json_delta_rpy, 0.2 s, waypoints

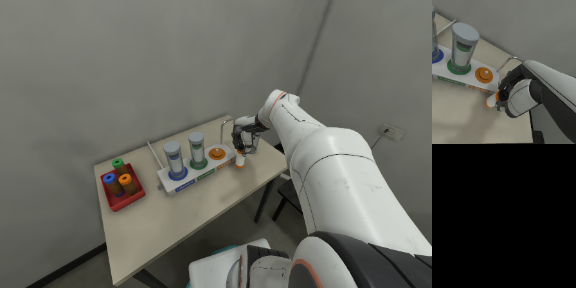R 477 -114 129, -1 0 -100, 100 5 -1, 30, tips 21 41 176, 34 92 178, 9 93 178, -14 58 86, -30 57 77. Camera 21 133 609, 72 -21 -67, -28 -96 0

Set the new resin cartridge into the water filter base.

{"arm": {"position": {"x": 8.1, "y": 7.1, "z": 41.8}, "rotation": {"roll": 0.0, "pitch": 0.0, "yaw": 2.7}, "grip": 0.11, "thumb": {"thumb_x": 4.1, "thumb_y": 38.6, "thumb_z": -14.0}, "index": {"index_x": -2.8, "index_y": -18.8, "index_z": -6.0}, "middle": {"middle_x": -0.9, "middle_y": -20.9, "middle_z": -8.9}, "ring": {"ring_x": 0.0, "ring_y": 0.9, "ring_z": -3.4}, "little": {"little_x": -0.1, "little_y": 1.0, "little_z": -2.6}}}
